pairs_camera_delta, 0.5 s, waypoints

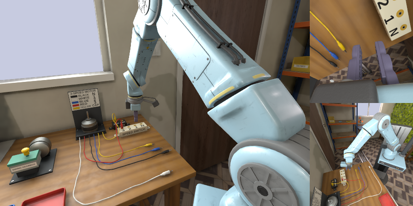R -89 73 732, -3 91 41, -11 -41 91, 21. Base. Camera 431, -3 -94 -35

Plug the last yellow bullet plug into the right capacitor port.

position x=+40 y=+29 z=-53 rotation rx=+5.4 ry=+4.7 rz=-36.1 | base forward=+0 left=+0 turn_left=+0.0
